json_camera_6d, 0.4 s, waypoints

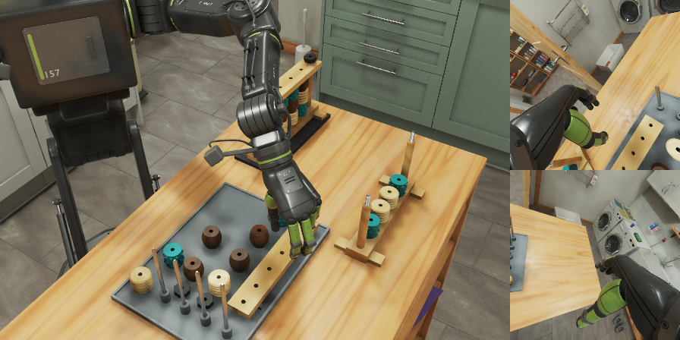R -428 53 857, 2 75 66, 34 62 -71, 96, tips 15 -12 123, 21 106 124, 4 106 125, -13 107 122, -28 104 102. L 56 119 981, 2 75 66, -53 -55 64, 54, tips 15 -12 125, 24 -81 126, 6 -81 126, -10 -40 66, -21 -39 60. Base. Camera 938, -2 -75 -66
{"right": {"position": [-0.428, 0.053, 0.857], "rotation": [0.940, -0.238, 0.244, 0.341, 0.618, -0.709], "gripper": 0.096, "thumb": [0.015, -0.012, 0.123], "index": [0.021, 0.106, 0.124], "middle": [0.004, 0.106, 0.125], "ring": [-0.013, 0.107, 0.122], "little": [-0.028, 0.104, 0.102]}, "left": {"position": [0.056, 0.119, 0.981], "rotation": [-0.847, 0.367, -0.384, -0.530, -0.552, 0.644], "gripper": 0.054, "thumb": [0.015, -0.012, 0.125], "index": [0.024, -0.081, 0.126], "middle": [0.006, -0.081, 0.126], "ring": [-0.010, -0.040, 0.066], "little": [-0.021, -0.039, 0.060]}, "base": [0.000, 0.000, 0.000]}

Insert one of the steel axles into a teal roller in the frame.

{"right": {"position": [-0.429, 0.053, 0.857], "rotation": [0.940, -0.238, 0.244, 0.341, 0.618, -0.708], "gripper": 0.096, "thumb": [0.015, -0.012, 0.123], "index": [0.021, 0.106, 0.124], "middle": [0.004, 0.106, 0.125], "ring": [-0.013, 0.107, 0.122], "little": [-0.028, 0.104, 0.102]}, "left": {"position": [-0.059, 0.173, 0.937], "rotation": [-0.866, 0.340, -0.366, -0.500, -0.566, 0.655], "gripper": 0.054, "thumb": [0.015, -0.012, 0.125], "index": [0.024, -0.081, 0.126], "middle": [0.006, -0.081, 0.126], "ring": [-0.010, -0.040, 0.066], "little": [-0.021, -0.039, 0.060]}, "base": [0.000, 0.000, 0.000]}
